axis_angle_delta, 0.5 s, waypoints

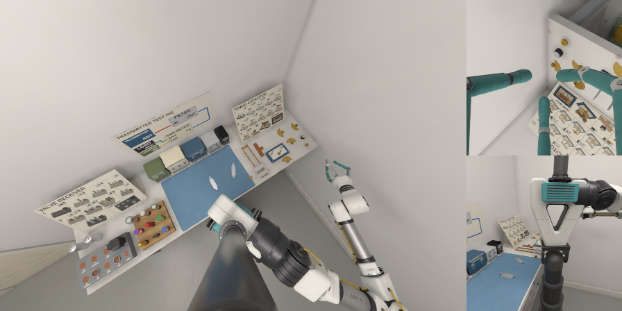R 589 -243 242, 72 39 -57, -64 68 -35, 36, tips 0 -25 199, 21 12 199, -21 12 199. Base. Camera 21 23 1104, 29 23 -93, 61 -79 -1

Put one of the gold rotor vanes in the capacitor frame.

position: -6.3 1.0 -7.2; rotation: 0.30 0.95 -0.06 36.3; gripper: 3.8; thumb: 0.0 -0.1 0.0; index: 0.1 0.1 0.0; middle: -0.1 0.0 0.0
base: 0.0 0.0 0.0
